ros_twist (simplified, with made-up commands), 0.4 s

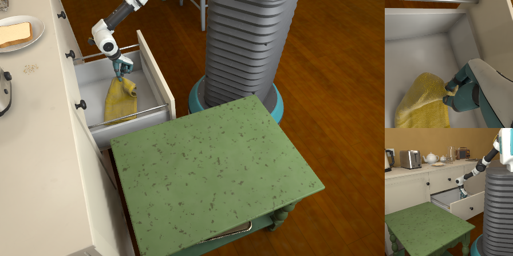R 400 -459 487, 34 4 -94, -94 6 -34, 0, tips 9 35 125, 17 49 125, 6 45 63, -10 43 56, -22 42 51. Camera 1096 311 1383, -53 -29 -80, -48 88 0

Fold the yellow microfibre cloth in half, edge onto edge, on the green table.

twist: {linear: {x: -0.003, y: -0.003, z: -0.006}, angular: {x: -0.01, y: 0.01, z: 0.03}}
gripper: {position: 0.000}
thumb: {thumb_x: 0.000, thumb_y: 0.000, thumb_z: 0.000}
index: {index_x: 0.000, index_y: 0.000, index_z: 0.000}
middle: {middle_x: 0.000, middle_y: 0.000, middle_z: 0.000}
ring: {ring_x: 0.000, ring_y: 0.000, ring_z: 0.000}
little: {little_x: 0.000, little_y: 0.000, little_z: 0.000}
